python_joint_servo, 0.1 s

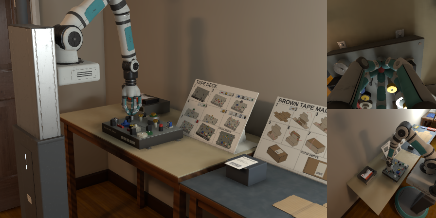R joints -11 45 123 -1 12 77, 453 80 889, 0 0 -100, 43 -90 0, 11, tips 0 -14 146, 12 -4 146, 7 11 146, -9 11 146, -13 -4 146. Torso joints 843. Base. Camera -732 -1685 1484, 60 75 -26, 78 -62 0
arm.servo_j([-0.200, 0.794, 2.144, -0.012, 0.201, 1.341])
arm.gripper.move(0.011)
arm.move_thumb(0.000, -0.014, 0.146)
arm.move_index(0.012, -0.004, 0.146)
arm.move_middle(0.007, 0.011, 0.146)
arm.move_ring(-0.009, 0.011, 0.146)
arm.move_little(-0.013, -0.004, 0.146)
torso.move(0.843)
base.move(0.000, 0.000, 0.000)

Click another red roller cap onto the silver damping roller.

arm.servo_j([-0.201, 0.795, 2.144, -0.010, 0.199, 1.340])
arm.gripper.move(0.000)
arm.move_thumb(0.000, -0.007, 0.142)
arm.move_index(0.002, -0.001, 0.139)
arm.move_middle(0.002, 0.003, 0.141)
arm.move_ring(-0.002, 0.003, 0.141)
arm.move_little(-0.005, -0.002, 0.141)
